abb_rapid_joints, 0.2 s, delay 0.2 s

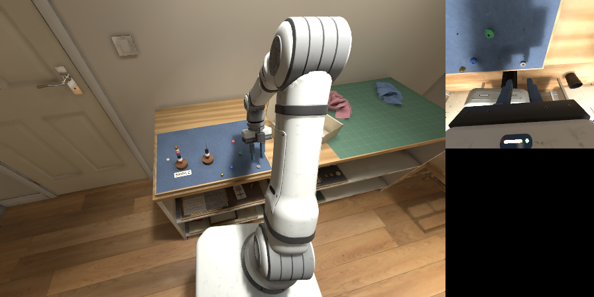R joints 3 27 116 -7 67 -9, 419 -42 878, -49 -8 -87, 17 -99 0, 30. Torso joints 429. Camera 0 143 1456, 63 -6 -77, -9 -100 0
MoveAbsJ [2.9,26.6,115.5,-6.6,67.4,-8.6], vmax, fine, tool0;
g_MoveTo 30.5;
Set_torso [429.3];

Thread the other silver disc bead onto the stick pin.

MoveAbsJ [4.4,28.2,116.8,-7.9,64.4,-9.0], vmax, fine, tool0;
